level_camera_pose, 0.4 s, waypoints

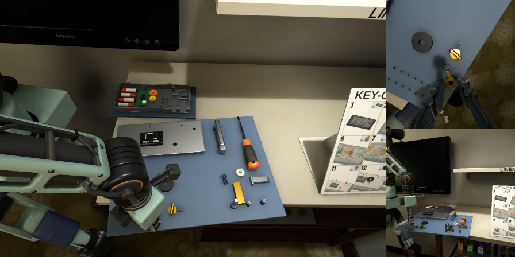R -91 574 145, 1 100 1, 78 0 -62, 28. Base. Camera 613, 2 81 59, 100 -3 0
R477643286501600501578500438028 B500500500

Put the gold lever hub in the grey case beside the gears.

R477643286501600500578500438020
